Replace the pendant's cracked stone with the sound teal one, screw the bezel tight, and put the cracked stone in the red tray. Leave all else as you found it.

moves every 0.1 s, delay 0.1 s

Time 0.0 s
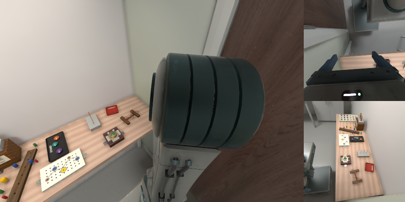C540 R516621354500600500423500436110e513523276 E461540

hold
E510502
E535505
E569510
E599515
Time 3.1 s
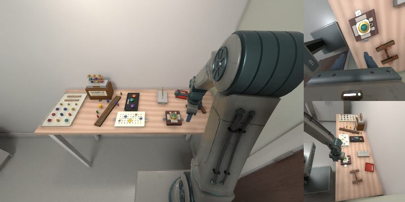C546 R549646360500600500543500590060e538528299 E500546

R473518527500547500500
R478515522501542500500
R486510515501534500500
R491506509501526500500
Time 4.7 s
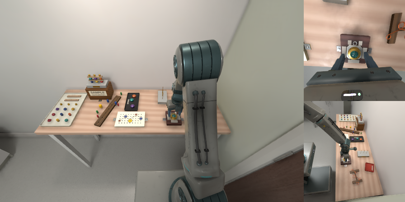C546 R537664373500600500599500516060e527539317 E500546

R500505499
hold
hold
R500499501500500500468
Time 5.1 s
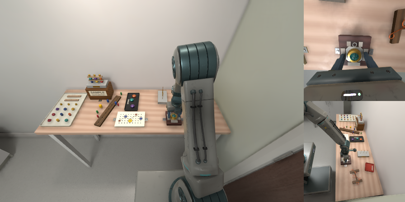C546 R537666373500600500599500514060e526539318 E500546

hold
R500500500
hold
hold
hold
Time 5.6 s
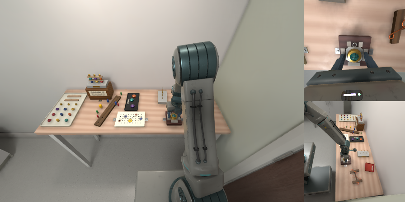C546 R537666373500600500599500514049e526539318 E500546

hold
hold
R500500500500499500500
R500500500500492500500
R500500500500483500500
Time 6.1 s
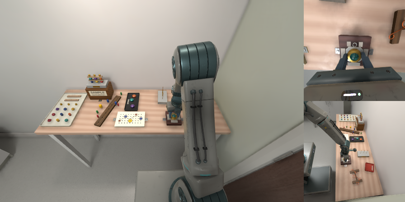C546 R537666373500600500598500518043e527539318 E500546

R500500500500469500500
R500500500500457500500
R500500500499449500500
R500500500499446500500e520499501
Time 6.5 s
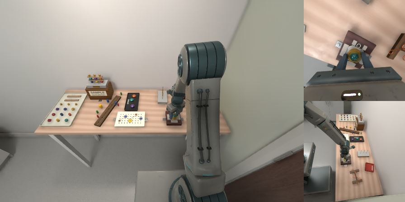C546 R537666373500600500564500576043e532539318 E500546

R500500500500445500500
R500500500500445500500
R500500500500444500500
R500500500500444500500
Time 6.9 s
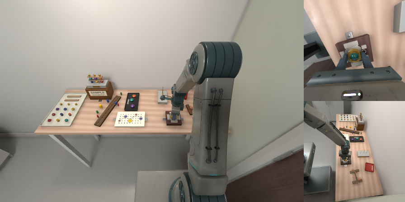C546 R537666373500600500487500599043e540538318 E500546

R500500500500445500500
R500500500500445500500e521502501
R500500500500444500500
R500500500500444500500
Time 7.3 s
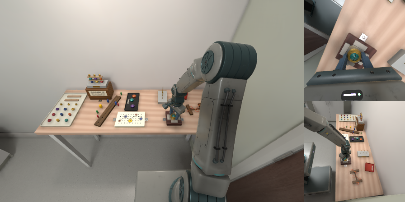C546 R536666373500600500418500557043e548539319 E500546

R500500500500445499500
R500500500500445499500
R500500500500444500500
R500501500500444500500e523507500
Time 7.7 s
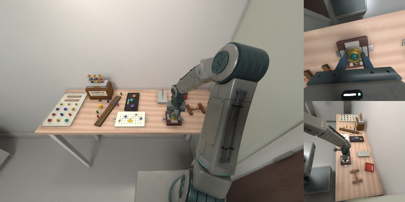C546 R537666373500600500401500488043e556541319 E500546

R500500500500445500500
R500500500500445500500
R500500500500444500500
R500500500500444500500
